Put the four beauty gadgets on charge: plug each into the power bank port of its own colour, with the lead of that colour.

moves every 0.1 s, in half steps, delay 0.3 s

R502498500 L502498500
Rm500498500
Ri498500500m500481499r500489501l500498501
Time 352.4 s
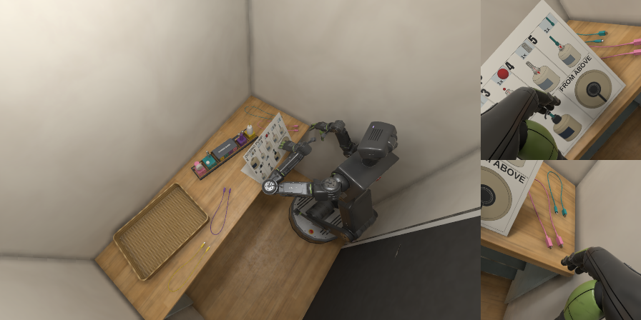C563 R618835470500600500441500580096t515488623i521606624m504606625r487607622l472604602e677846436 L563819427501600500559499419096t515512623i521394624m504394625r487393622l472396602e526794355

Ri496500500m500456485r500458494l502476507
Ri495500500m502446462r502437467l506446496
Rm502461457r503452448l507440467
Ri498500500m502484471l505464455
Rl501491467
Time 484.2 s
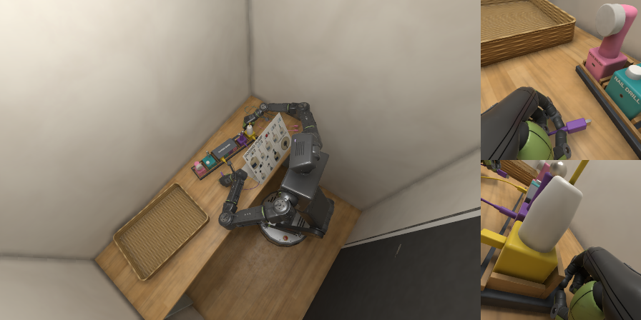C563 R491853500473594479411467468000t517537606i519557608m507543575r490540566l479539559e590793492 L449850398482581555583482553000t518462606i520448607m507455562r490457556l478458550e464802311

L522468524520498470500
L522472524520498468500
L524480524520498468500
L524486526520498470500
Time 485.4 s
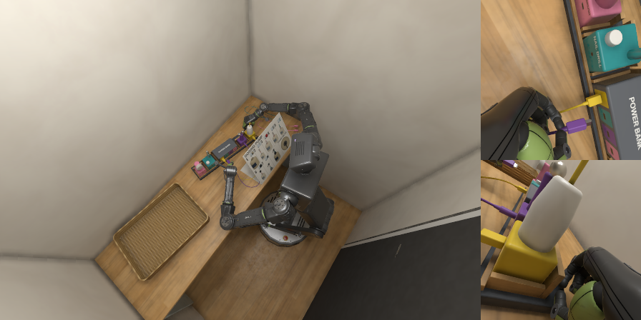C563 R491853501473594479411467468000t517537606i519557608m507543575r490540566l479539559e590793492 L465836417524546586544416532000t518462606i520448607m507455562r490457556l478458550e465805310

L514520528518498472500
L514524528518498474500
L512526528518498474500
L512524528516500476500
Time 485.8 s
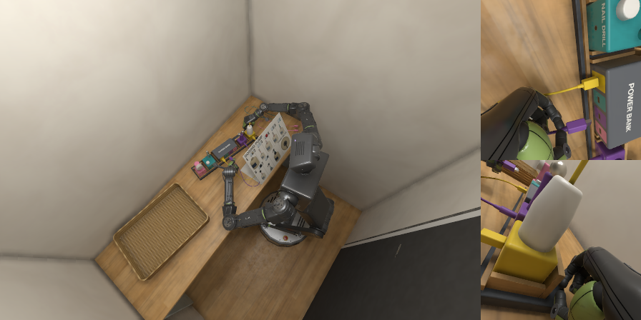C563 R491853501473594479411467468000t517537606i519557608m507543575r490540566l479539559e590793492 L469837424530527592524405520000t518462606i520448607m507455562r490457556l478458550e468812311

L512520524514500480500
L508514518510500484500
L506510510506500488500
L504504504504500494500
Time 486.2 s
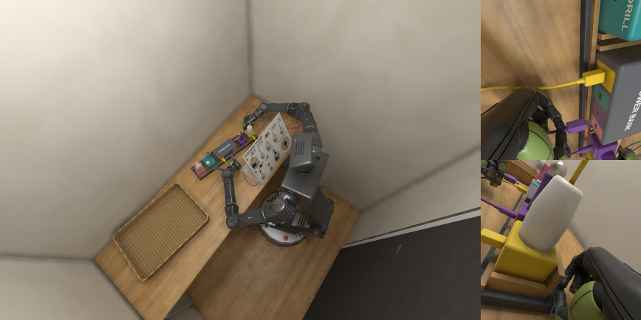C563 R491853501473594479411467468000t517537606i519557608m507543575r490540566l479539559e590793492 L472842431532509594504400508000t518462606i520448607m507455562r490457556l478458550e473819314

hold
L502498498
hold
hold
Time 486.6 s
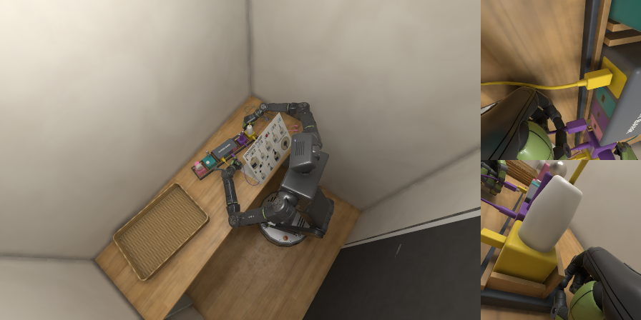C563 R491853501473594479411467468000t517537606i519557608m507543575r490540566l479539559e590793492 L473844434533501594495400503000t518462606i520448607m507455562r490457556l478458550e475822316

L500500500500502498500
L498502502498506496500
L496506504496512496500
L496506506494516496500
L496504508496512496500
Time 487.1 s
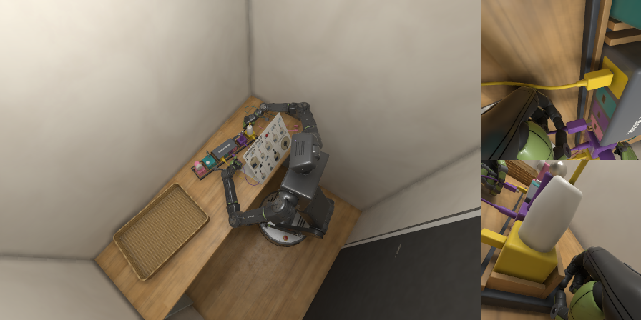C563 R491853501473594479411467468000t517537606i519557608m507543575r490540566l479539559e590793492 L473845435534501594494400503000t518462606i520448607m507455562r490457556l478458550e475822316

L496502506498506498500
L498500502
hold
hold
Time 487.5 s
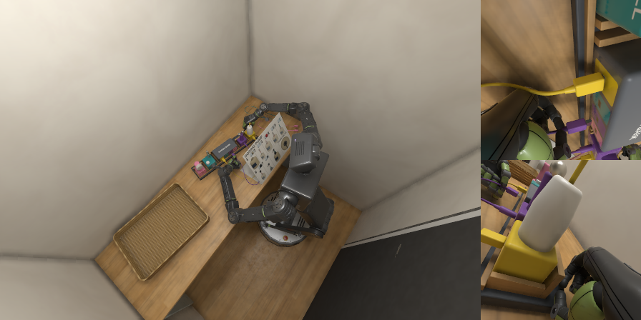C563 R491853501473594479411467468000t517537606i519557608m507543575r490540566l479539559e590793492 L472846437542503591492401507000t518462606i520448607m507455562r490457556l478458550e474821321

L496498500
L492498502
L494496504
L496496504
L496496502
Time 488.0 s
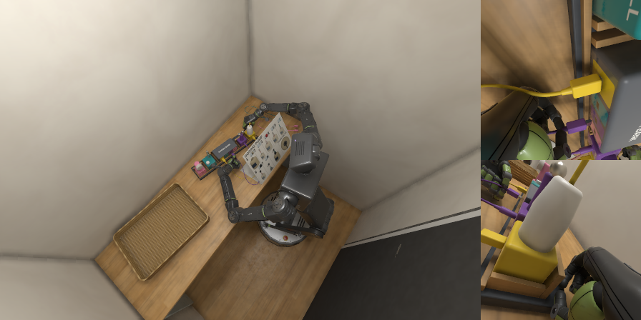C563 R491853501473594479411467468000t517537606i519557608m507543575r490540566l479539559e590793492 L472847437542503591492401507000t518462606i520448607m507455562r490457556l478458550e474821323

L496498502
L496496504
L496496506
hold
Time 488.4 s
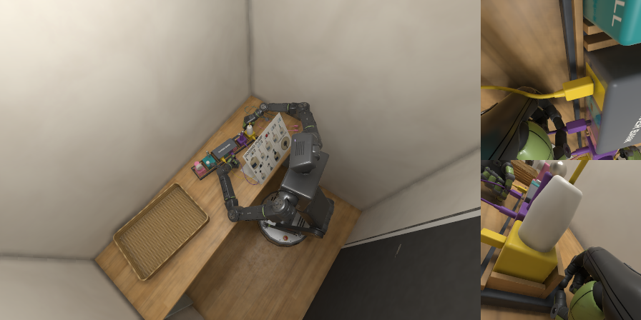C563 R491853501473594479411467468000t517537606i519557608m507543575r490540566l479539559e590793492 L470846438542503590492401507000t517462606i520448607m507455562r490457556l478458550e474821324

hold
hold
hold
L496496504
